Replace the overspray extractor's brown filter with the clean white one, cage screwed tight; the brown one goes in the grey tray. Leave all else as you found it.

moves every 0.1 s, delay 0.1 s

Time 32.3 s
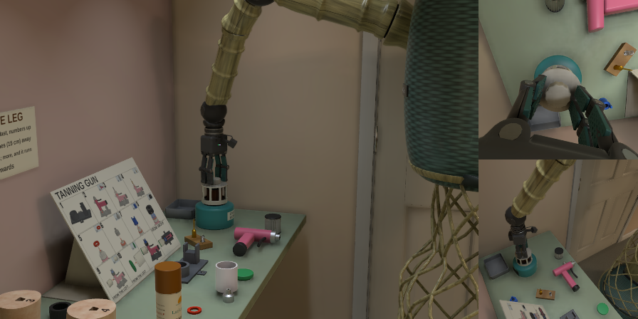C512 R478626758500600499428499430054e516472698

hold
R501500500500500500500
hold
R500500499500499500475
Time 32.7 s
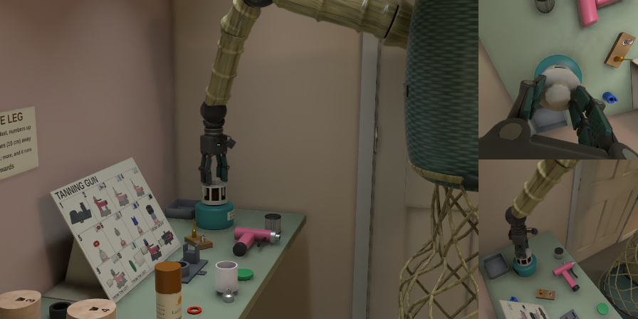C512 R478626758500600500424500436054e515472696

R500499499500493500500
R501499500500484500500
R501500500500470500500
R501501500500457500500
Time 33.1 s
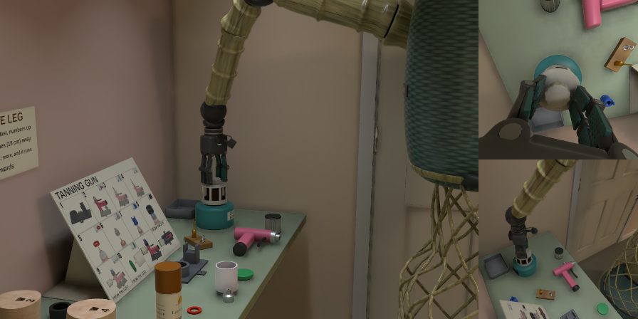C512 R478626758500600500431500427054e516471698

R500501500500449500500
R500501499500446500500
R500501499500445500500
R499502499500445500500e513493532
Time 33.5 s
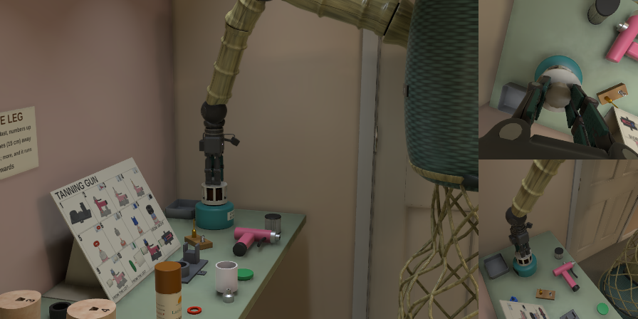C512 R478626758500600500496500400039e520467709

R499502499500445500500
R500502499500445500500
R500501499500444500500
R500501498500445500500
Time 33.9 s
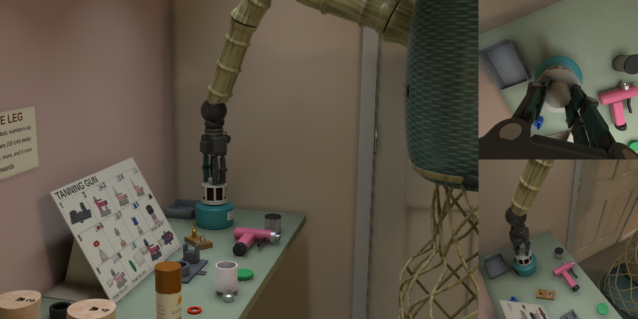C512 R478626759500600500570500429039e525464721

R500501498499445500500
R500500498499444500500e516500532
R500500498499444499500
R500500498499445499500
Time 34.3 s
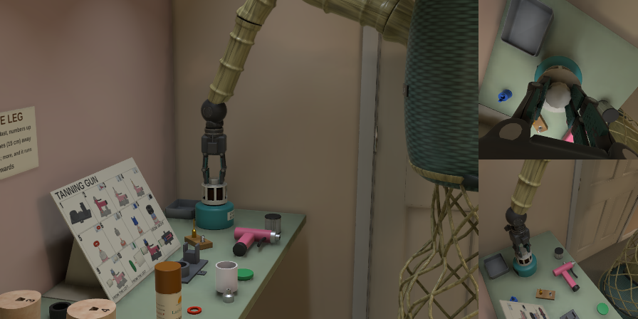C512 R478626759500600501599500514039e532463735

R500499498499445499500e517504530
R500499498500445499500
R500498498500445499500
R500498498500445499500e518507529
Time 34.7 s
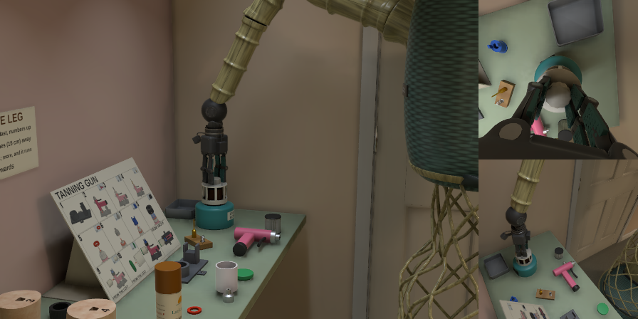C512 R478625759499600500565500576039e537464744

R500498498500444499500
R500498498500444499500
R500497498501445499500
R500497498501446500500
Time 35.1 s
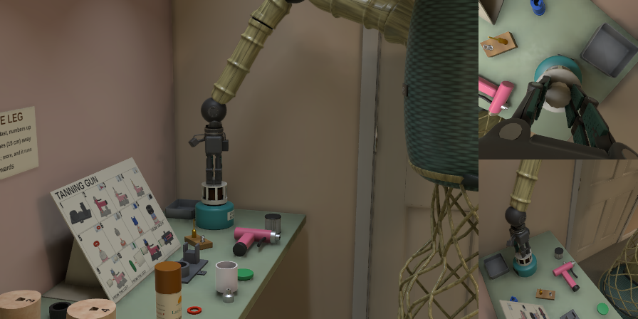C512 R478625758500600500479500598039e546468758

R500496498500450500500e519511524
R501496499500458500500e516510520
R501496499500475501500e510505512
Re505501505
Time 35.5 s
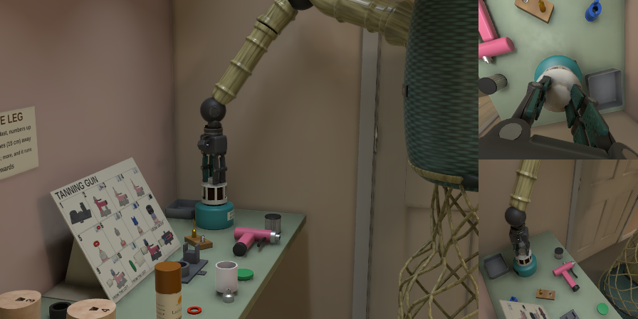C512 R477625758500600500422500563039e552473766

hold
hold
R500495499500507500515
R500494499500515500500
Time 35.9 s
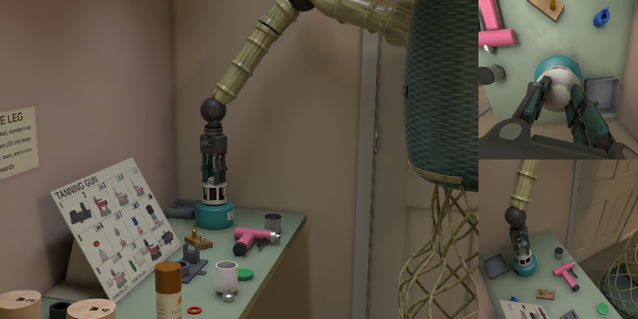C512 R477625758500600500421500561039e552472766

R501495498500529501500
R502499498500542501500
R500500499500549500500e484489479
R500500500500552500500
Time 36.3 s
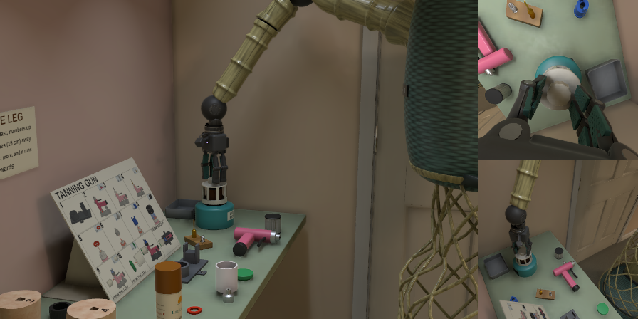C512 R478624758500600500451500587054e549469761

R500500500500552500500
R500499499500553500500
R500499499500553500500
R501499499500552499500e485494476
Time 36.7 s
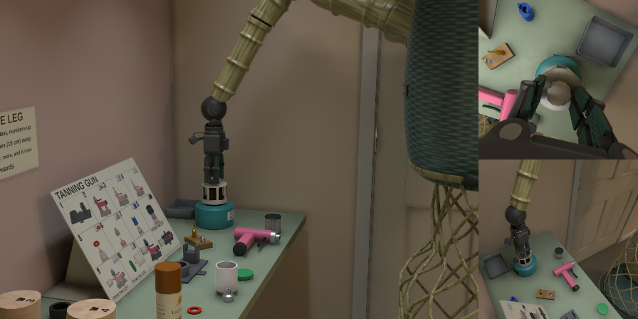C512 R478624758500600500527500596054e541464751

R501500500500552500500
R500500500500553500500
R500500500500553500500
R500499499500552500500
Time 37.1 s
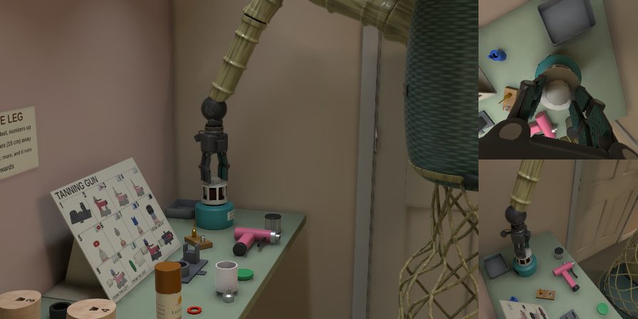C512 R478624758500600500587500548054e535462740

R501500499500552500500
R501501500500552500500e487502476
R500501500500552500500
R500500499500553500500
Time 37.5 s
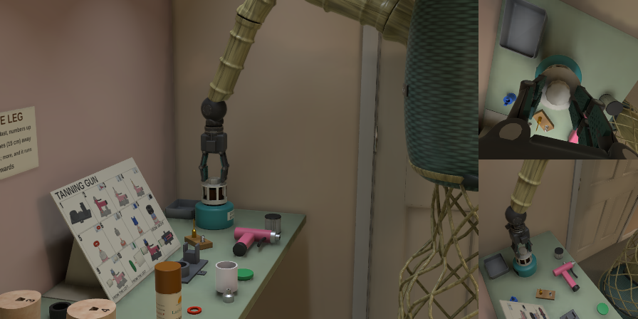C512 R478624758500600500593500463054e528462726

R500500499500552500500
R500500499500552500500e488505475
R501500500500552500500
R501501500500552500500
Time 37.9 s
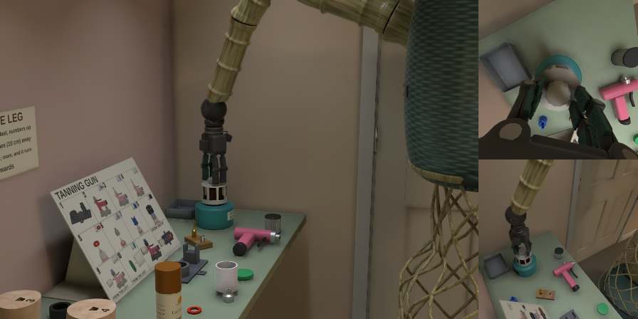C512 R478625758500600500539500408054e523464715

R500501499500547500500
R499500499500539500500
R500500500500523500500
R501500500500508500500
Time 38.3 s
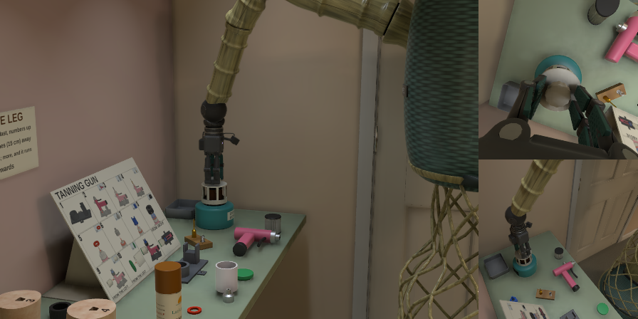C512 R478625758500600500481500402054e519467707

hold
hold
R500500499500493500475
R500499499500485500500
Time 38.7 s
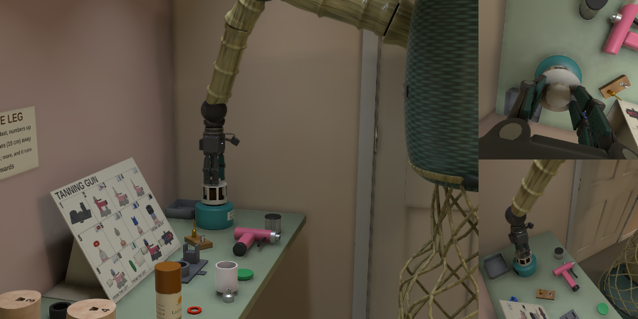C512 R478625759500600500474499404054e519468706

R500500500501471500500
R500500499500458500500e509493523
R500500499500451500500
R500500499501448500500
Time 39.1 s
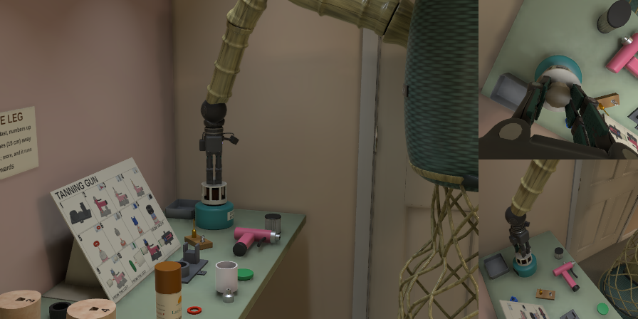C512 R478625758500600499523499403039e522465715

R500500499501448500500e513495528
R501500499500448500500
R501500500500448500500
R500499500500448500500
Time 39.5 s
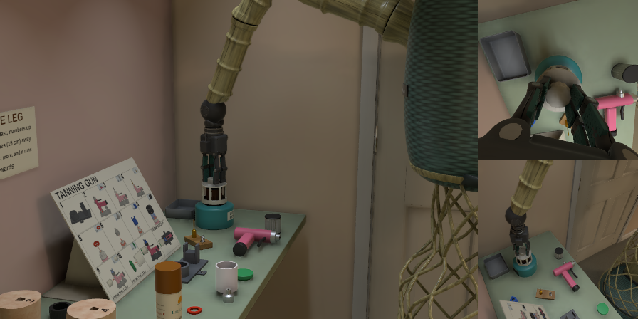C512 R478625758500600500579500439039e526463723

R500499499500448500500
R500498499500448500500
R500498499500448500500
R500498499500449499500
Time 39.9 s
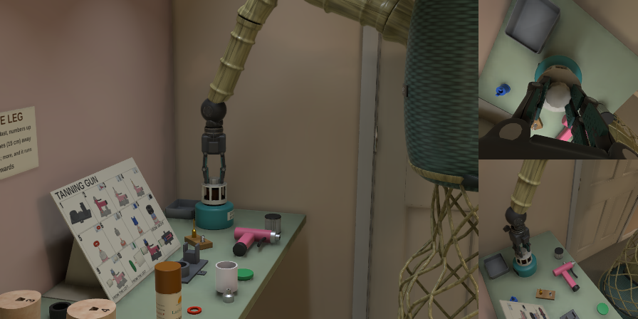C512 R478625758500600500597500523039e533462736

R500498499500454500500e515503526
R500498499499461500500
R500499500499477500500
R500499500500492500500
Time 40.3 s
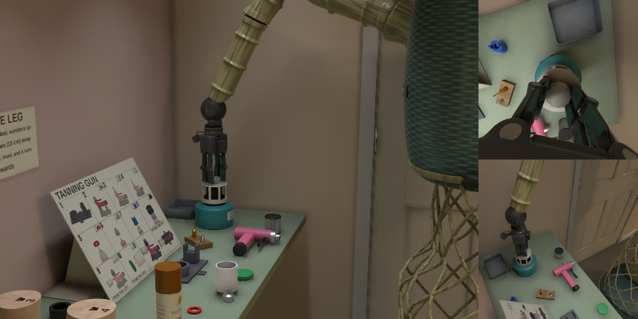C512 R478624758500600500565500576039e538463745

hold
hold
hold
R501488499500499500500
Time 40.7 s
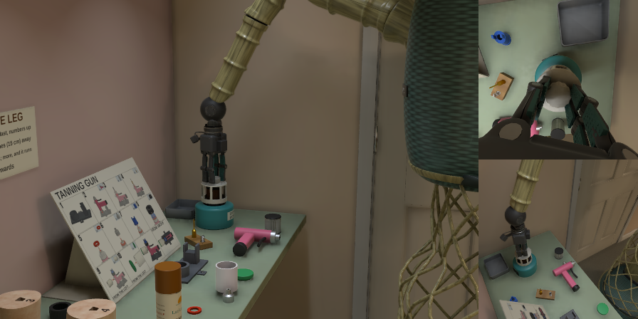C512 R477624758500600500563500578039e538463745

R502475500500498500500
R506462502500497500500
R515457505500497500500
R531470512500496500500
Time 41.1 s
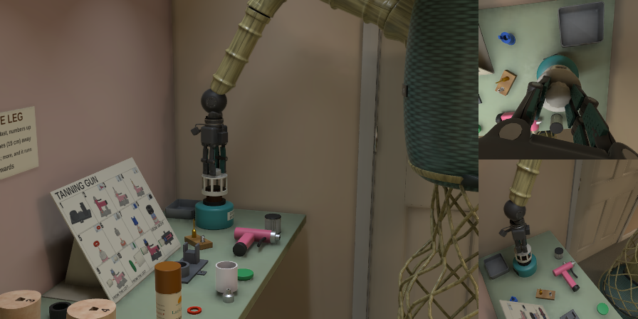C512 R478615759500600500561500579039e542456745

R545488518500496499500
R552500522500496499500
R551505522500496499500
R543519517500497500500e517506523
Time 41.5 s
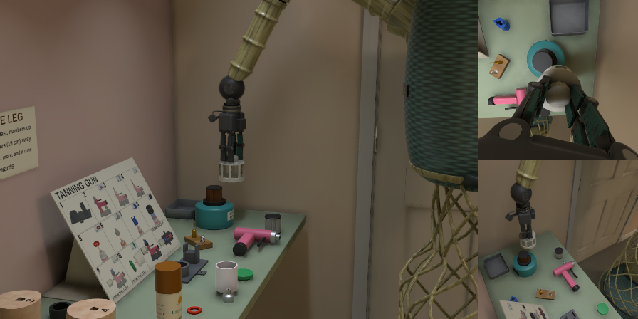C512 R495607766500600500556500583039e554445751

R533533513500497500500e505521521
R520547508500496499500e489534514
R506553503500496499500e480542508
R500554500501496500500e479543505
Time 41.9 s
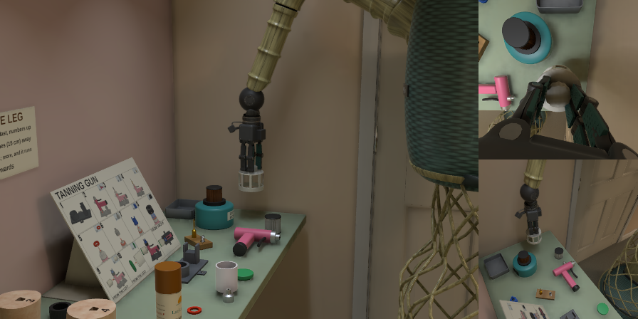C512 R510620772500600500552500586039e556453760

R500547499501496501500e483541505
R501535499500497501500e488530503
R501523499500498501500e492521502
R500515499
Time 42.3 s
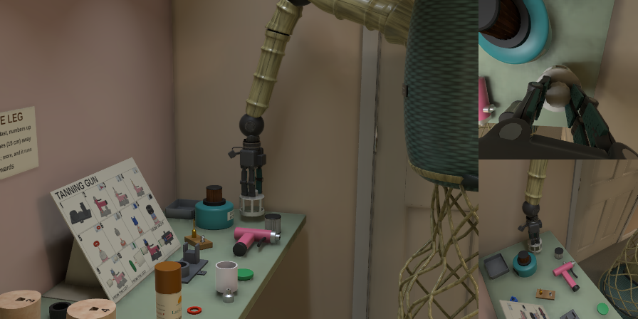C512 R510641773501600500547500588039e549470762

R500510499500499500500
R500505499
hold
hold
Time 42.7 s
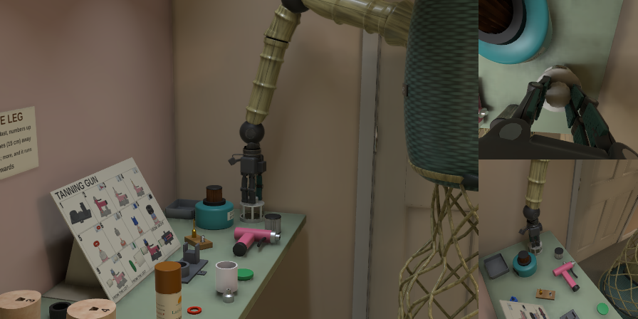C512 R510646773500600500546500589039e547474762

R500501500
R500501500500500500521
R500500500
hold
